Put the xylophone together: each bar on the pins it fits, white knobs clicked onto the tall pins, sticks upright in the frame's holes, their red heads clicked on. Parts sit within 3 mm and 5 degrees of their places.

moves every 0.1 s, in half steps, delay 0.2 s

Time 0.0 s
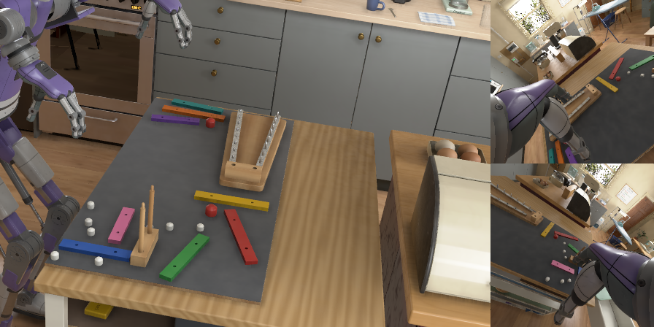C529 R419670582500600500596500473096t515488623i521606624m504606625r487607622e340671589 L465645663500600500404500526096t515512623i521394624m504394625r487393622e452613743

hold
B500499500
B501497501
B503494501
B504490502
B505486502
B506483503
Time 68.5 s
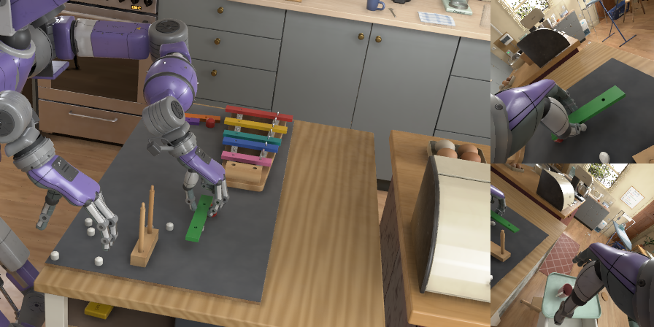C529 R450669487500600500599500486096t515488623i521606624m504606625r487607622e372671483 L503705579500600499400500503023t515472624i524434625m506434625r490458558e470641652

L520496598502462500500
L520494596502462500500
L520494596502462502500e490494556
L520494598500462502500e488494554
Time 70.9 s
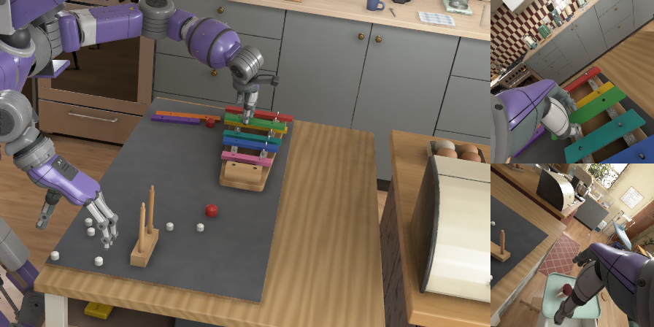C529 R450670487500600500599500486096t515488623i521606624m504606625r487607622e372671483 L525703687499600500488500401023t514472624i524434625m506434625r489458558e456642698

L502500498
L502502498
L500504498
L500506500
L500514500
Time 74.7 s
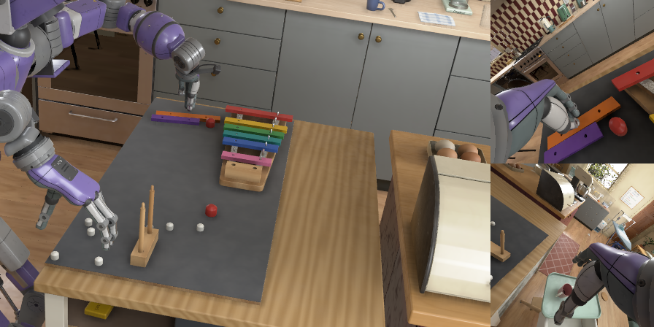C529 R450670487500600500599500486096t515488623i521606624m504606625r487607622e372671483 L483712717500600500504500400000t516458622i523447624m506448624r490460565e419649726

L500502498m500499501
L500510498
L500518498
L500520500
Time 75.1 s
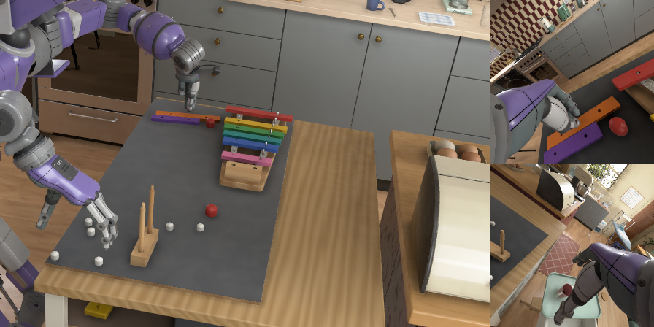C529 R450670487500600500599500486096t515488623i521606624m504606625r487607622e372671483 L483712717500600500504500400003t515462624i524444626m506444626r490460566e420649726

L500520500
L498514508
L498506518
L498506526i500499500m500499500
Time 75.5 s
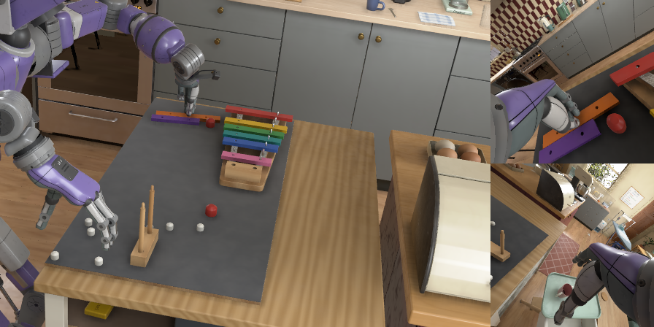C529 R450670487500600500599500486096t515488623i521606624m504606625r487607622e372671483 L483716717500600500504500400003t515463624i524445625m506445625r490460566e420649726

L498506528
L498506528t500498500
L498506528t500494499
L498506526t500494499
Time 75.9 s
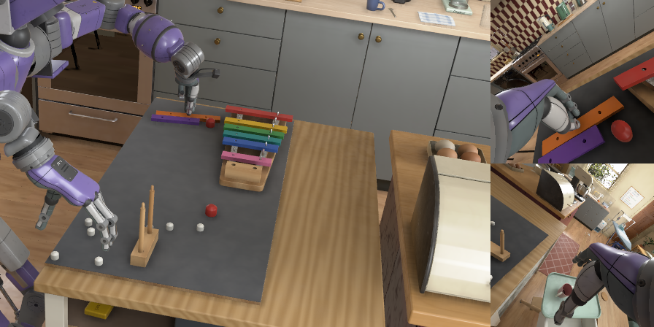C529 R450670487500600500599500486096t515488623i521606624m504606625r487607622e371671483 L483716722500600500504500400007t515466625i524444625m506444625r490460566e417650727

L498506524t500494499
L498496516t500497499
L498482504t500501500
L500478500
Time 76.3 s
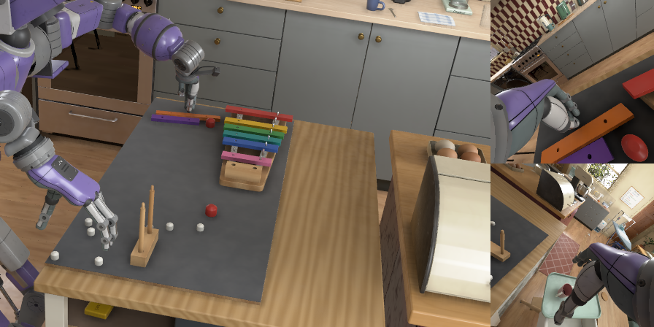C529 R450670487500600500599500486096t515488623i521606624m504606625r487607622e372671483 L483716726500600500504500400001t515460624i524444625m506444625r490460566e415650728

L500480500
L500488500
hold
hold
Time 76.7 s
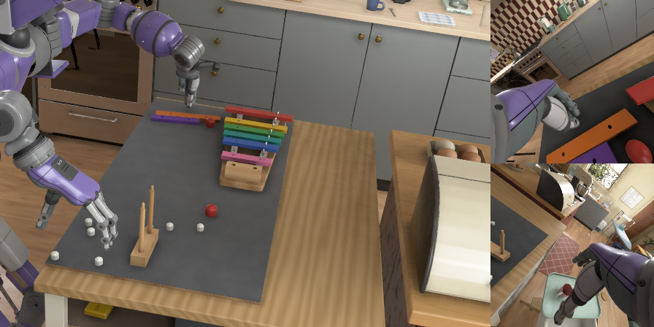C529 R450670487500600500599500486096t515488623i521606624m504606625r487607622e372671483 L483712726500600500504500400003t515462624i524444625m506444625r490460566e415649728

L502494478
L502492458
L502498454
L502506464
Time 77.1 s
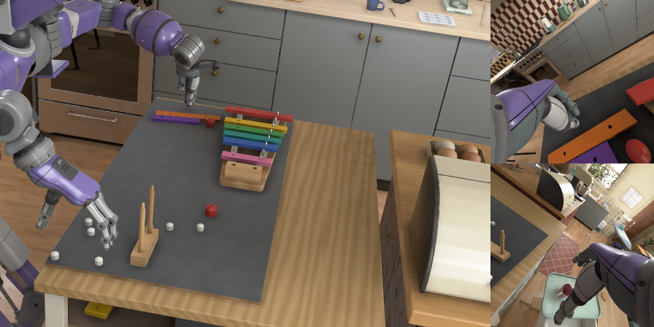C529 R450669487500600500599500486096t515488623i521606624m504606625r487607622e372671483 L483711722500600500504500400003t515462624i524444625m506444625r490460566e417649727

L502504480
L500502494
hold
hold
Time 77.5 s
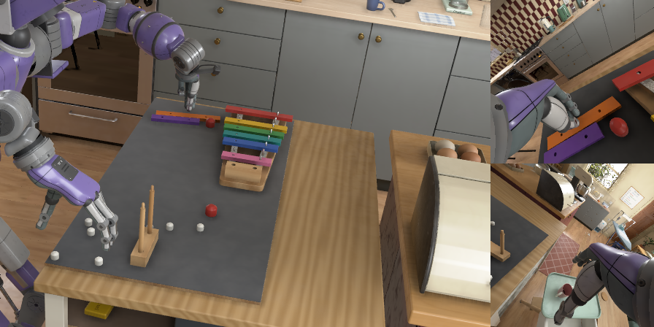C529 R450670487500600500599500486096t515488623i521606624m504606625r487607622e372671483 L483712717500600500504500400003t515462624i524444625m506444625r490460566e419649727

L500510500e506494500
L500518500
L500520500
L500522500
L500512508
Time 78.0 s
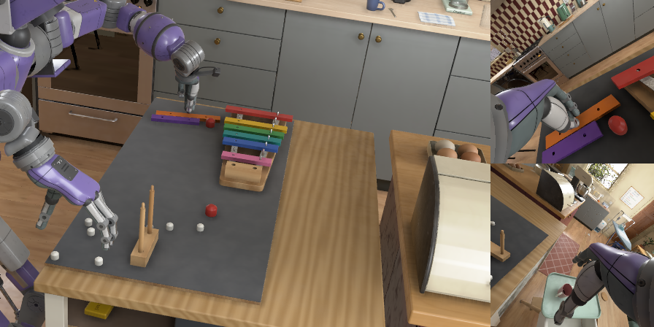C529 R450670487500600500599500486096t515488623i521606624m504606625r487607622e372671483 L483715717500600500504500400003t515462624i524444625m506444625r490460566e420649726

L498506518
L498506526
L498506528
L498506528
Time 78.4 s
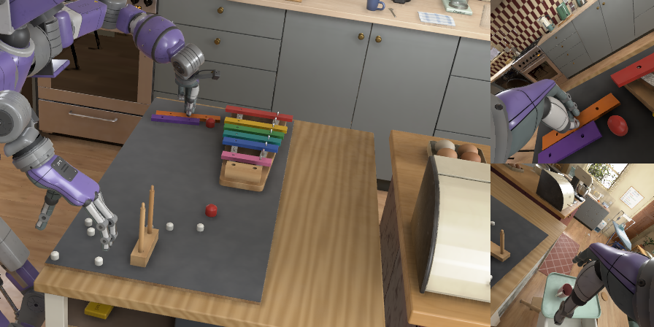C529 R450670487500600500599500486096t515488623i521606624m504606625r487607622e371671483 L483716719500600500504500400005t514464625i524444625m506444625r490460566e419649727

L496508528t501494499
L496508528t502491498
L496506530t502487497
L498498520t502489497
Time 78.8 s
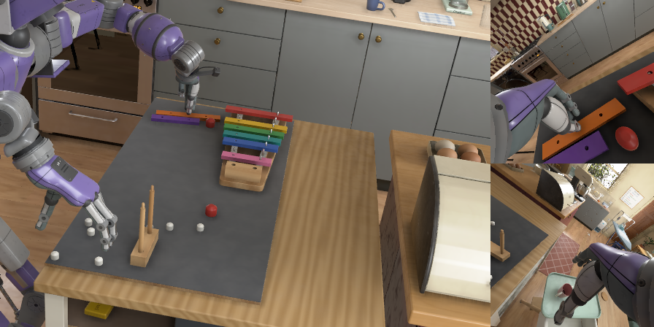C529 R450670486500600500599500486096t515488623i521606624m504606625r487607622e371671483 L483716724500600499504499400009t515468626i524444625m506444625r490460566e416649728

L500488506t500495499
L502478500t499502500
L500480500t499504501
L500488500
